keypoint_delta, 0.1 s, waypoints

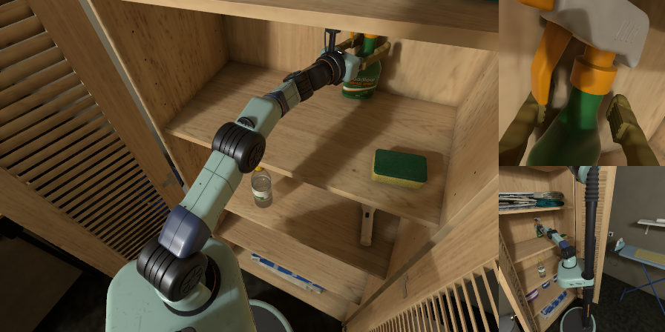R 243 355 609, 80 1 60, 60 0 -80, 56. Camera 1611, -9 78 61, 99 11 0

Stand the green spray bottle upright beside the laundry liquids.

R499499500500499501500499501
